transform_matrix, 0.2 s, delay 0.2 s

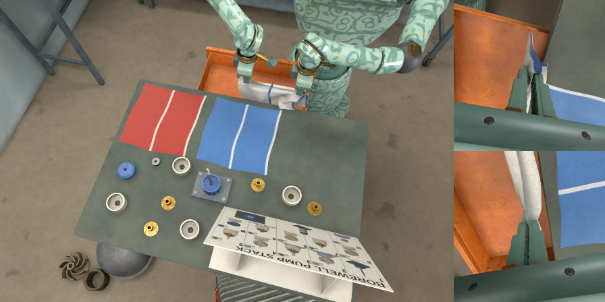R 483 -300 902, -1 0 -100, 100 1 -1, 2. L 488 -109 899, 0 0 -100, 100 1 0, 7. Base. Camera 1151 -176 1821, -38 -13 -92, -24 97 -3
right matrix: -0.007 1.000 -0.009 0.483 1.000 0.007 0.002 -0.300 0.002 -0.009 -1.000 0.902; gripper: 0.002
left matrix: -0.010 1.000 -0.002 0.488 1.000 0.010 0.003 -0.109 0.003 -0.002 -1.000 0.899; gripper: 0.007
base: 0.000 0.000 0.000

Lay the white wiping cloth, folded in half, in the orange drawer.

right matrix: -0.007 1.000 -0.006 0.480 1.000 0.007 -0.002 -0.305 -0.002 -0.006 -1.000 0.852
left matrix: -0.010 1.000 0.001 0.485 1.000 0.010 0.004 -0.115 0.004 0.001 -1.000 0.848; gripper: 0.004
